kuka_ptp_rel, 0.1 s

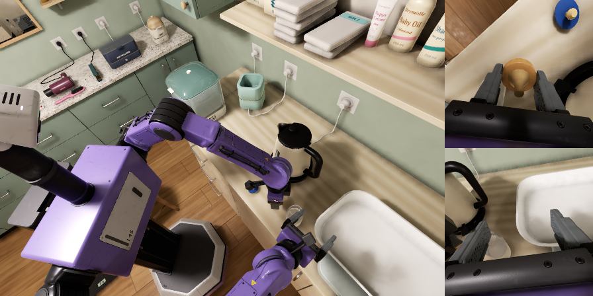R joints 105 22 61 82 86 9 19, 674 48 179, 57 68 -46, 77 -64 0, 94. L joints 134 -12 2 86 24 -55 17, 559 162 79, 0 0 -100, 3 100 0, 50. Torso joints 761. Camera 555 -156 878, -24 54 -81, 97 17 -18

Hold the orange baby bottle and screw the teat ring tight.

R: PTP_REL {A1 0.04, A2 0.02, A3 -0.05, A4 0.07, A5 -0.22, A6 -0.05, A7 0.26}
L: PTP_REL {A1 1.23, A2 0.01, A3 0.06, A4 -0.05, A5 0.62, A6 -1.55, A7 4.63}
L: GRIP(39.9)
